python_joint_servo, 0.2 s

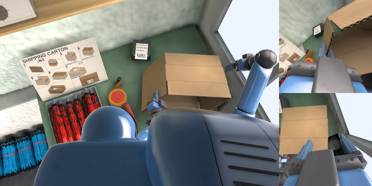R joints 1 28 100 10 -111 -17, 622 -192 378, 29 16 -94, 37 -93 -5, 94. L joints -33 -22 105 -63 -49 39, 453 152 206, 88 23 -41, -5 -82 -57, 7. Torso joints 840. Base. Camera -25 109 1416, 35 10 -93, 28 -96 0
right.servo_j([0.026, 0.494, 1.739, 0.183, -1.935, -0.305])
right.gripper.move(0.094)
left.servo_j([-0.577, -0.380, 1.830, -1.108, -0.849, 0.677])
left.gripper.move(0.007)
torso.move(0.840)
base.move(0.000, 0.000, 0.000)

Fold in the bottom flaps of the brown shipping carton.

left.servo_j([-0.502, -0.385, 1.933, -0.913, -0.854, 0.450])
left.gripper.move(0.000)
